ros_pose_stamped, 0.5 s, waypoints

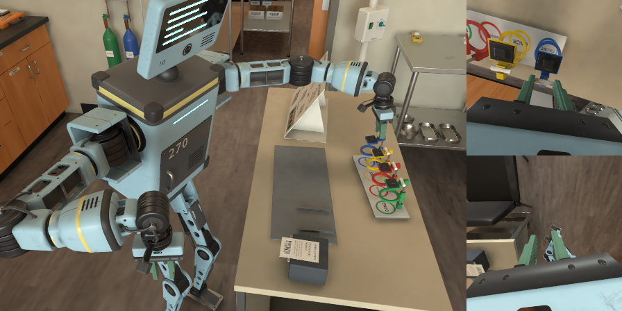R 334 -403 205, 0 -2 -100, -80 -59 1, 29. L 589 569 162, 13 7 -99, -53 85 -1, 37. Base. Camera 791 -777 992, -44 66 -60, 84 55 -1
right_pose: {position: {x: 0.3341, y: -0.4032, z: 0.2046}, orientation: {x: 0.893, y: -0.450, z: 0.003, w: 0.008}}
right_gripper: {position: 0.0287}
left_pose: {position: {x: 0.5894, y: 0.5690, z: 0.1617}, orientation: {x: -0.275, y: 0.959, z: 0.018, w: 0.071}}
left_gripper: {position: 0.0367}
base: {forward: 0.0000, left: 0.0000, turn_left: 0.000}

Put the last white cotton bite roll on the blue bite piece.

right_pose: {position: {x: 0.3344, y: -0.4032, z: 0.2045}, orientation: {x: 0.893, y: -0.450, z: 0.003, w: 0.008}}
left_pose: {position: {x: 0.5919, y: 0.5698, z: 0.1466}, orientation: {x: -0.275, y: 0.959, z: 0.017, w: 0.072}}
left_gripper: {position: 0.0268}
